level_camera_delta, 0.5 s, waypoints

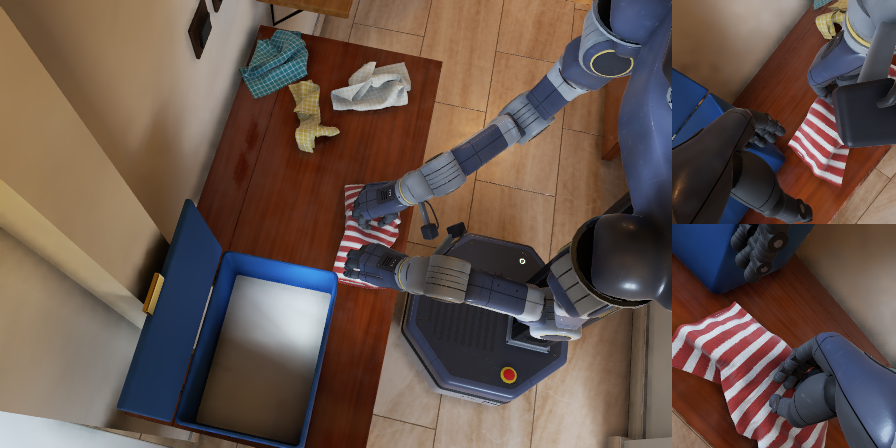R 108 1193 482, 0 100 1, -100 0 -3, 13, tips 15 33 124, 21 60 125, 4 61 125, -13 61 121, -28 63 109. L 109 1115 346, 0 100 0, 84 0 -55, 88, tips 15 4 125, 21 -99 125, 4 -98 126, -13 -99 121, -28 -99 105. Base. Camera 1233, 2 93 37, 100 -2 0

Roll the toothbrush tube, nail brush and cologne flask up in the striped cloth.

R490501502500500500501t500500501i500501500m500501501r500501501l500500500 L500500500500500500501t500501500i500500500m500500500r500501500l500500500 B500500500
